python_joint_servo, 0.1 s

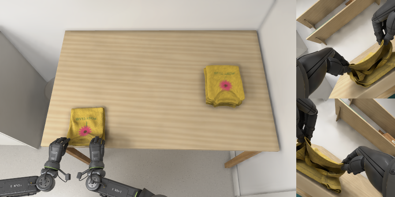R joints 47 36 -89 108 -41 -67 105, 548 -60 867, 73 15 -67, 67 3 74, 0, tips 12 37 105, 19 44 106, 2 44 106, -10 38 102, -23 40 92. L joints 49 38 -93 110 -40 -71 108, 539 71 869, 73 -14 -67, -67 2 -74, 0, tips 13 -35 105, 18 -45 106, 3 -41 106, -11 -38 102, -24 -40 92. Torso joints 713. Base. Camera 292 -361 1952, 40 6 -91, 6 -100 -4
right.servo_j([0.817, 0.636, -1.553, 1.880, -0.717, -1.167, 1.841])
right.gripper.move(0.000)
right.move_thumb(0.012, 0.037, 0.105)
right.move_index(0.019, 0.044, 0.106)
right.move_middle(0.002, 0.044, 0.106)
right.move_ring(-0.010, 0.038, 0.102)
right.move_little(-0.023, 0.040, 0.092)
left.servo_j([0.863, 0.667, -1.628, 1.925, -0.705, -1.235, 1.878])
left.gripper.move(0.000)
left.move_thumb(0.013, -0.035, 0.105)
left.move_index(0.018, -0.045, 0.106)
left.move_middle(0.003, -0.041, 0.106)
left.move_ring(-0.011, -0.038, 0.102)
left.move_little(-0.024, -0.040, 0.092)
torso.move(0.713)
base.move(0.000, 0.000, 0.000)

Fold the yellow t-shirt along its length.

right.servo_j([0.816, 0.661, -1.557, 1.874, -0.738, -1.130, 1.875])
right.move_thumb(0.017, 0.071, 0.085)
right.move_index(0.015, 0.023, 0.095)
right.move_middle(0.004, 0.034, 0.100)
right.move_ring(-0.010, 0.039, 0.102)
left.servo_j([0.825, 0.627, -1.591, 1.905, -0.721, -1.249, 1.848])
left.move_thumb(0.017, -0.071, 0.085)
left.move_index(0.016, -0.023, 0.095)
left.move_middle(0.005, -0.029, 0.099)
torso.move(0.712)
